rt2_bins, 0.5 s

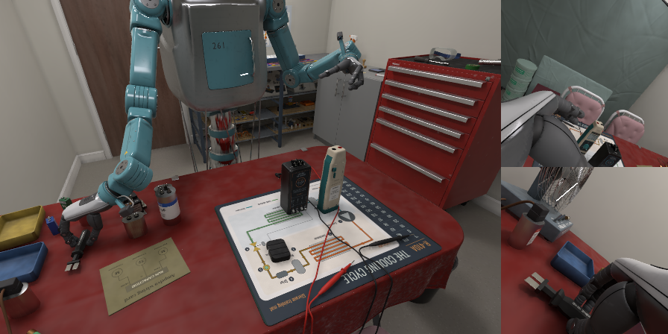R 392 -602 21, -3 -31 -95, -30 -90 31, 18, tips 15 28 124, 21 61 125, 4 61 126. L 447 211 312, 3 -95 -31, -100 -5 7, 96, tips 15 12 123, 21 -106 124, 4 -106 125. Base. Camera 1019 -479 494, -73 45 -51, 54 84 -3

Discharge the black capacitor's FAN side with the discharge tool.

0 128 128 137 128 128 128 252 129 140 125 127 121 125 128 124 126 128 128 128 128 128 128 0 128 128 128 128 128 128 128 128 128 128 128 128
